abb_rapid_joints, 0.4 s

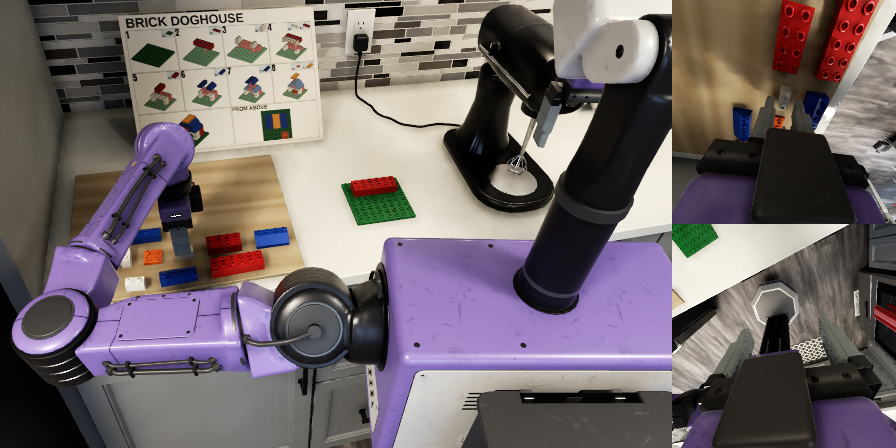R joints 170 35 48 110 4 -110 86, 361 -149 326, 0 0 -100, 0 -100 0, 94. L joints 143 101 40 113 -57 -119 -20, 395 475 49, 0 0 -100, -97 -25 0, 27. Torso joints 765. Base. Camera -325 270 795, 72 -7 -69, -4 -100 7
T_ROB_R: MoveAbsJ [169.5,35.4,48.0,110.2,4.4,-110.0,85.8], vmax, fine, tool0;
T_ROB_R: g_MoveTo 94.0;
T_ROB_L: MoveAbsJ [143.2,100.8,40.5,112.6,-56.6,-118.9,-19.8], vmax, fine, tool0;
T_ROB_L: g_MoveTo 26.6;
Set_torso [764.7];
Set_base [0.0,0.0,0.0];

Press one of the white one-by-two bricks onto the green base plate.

T_ROB_L: MoveAbsJ [142.7,101.2,37.9,112.4,-60.4,-114.6,-22.2], vmax, fine, tool0;
